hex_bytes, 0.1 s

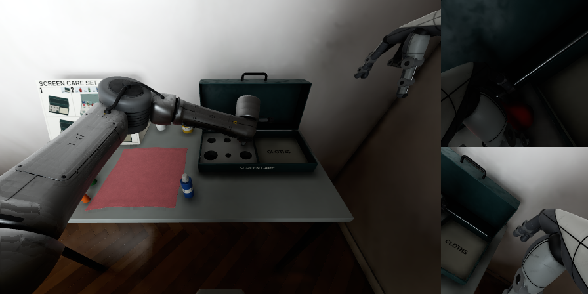R 388 146 400, 0 100 0, 0 0 100, 104, tips 9 -10 133, 26 112 135, 7 113 135, -11 43 71. L 104 466 580, 0 100 0, 0 0 -100, 56, tips 13 -15 134, 26 -86 135, 7 -87 135, -11 -43 71. Base. Head 0 42. Camera 523, 0 67 74, 100 0 0

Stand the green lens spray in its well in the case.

8008008008008008000008008008008008008008008008008008008008017FE7DA800800800763800800800800800800800800800800800800800800800800800
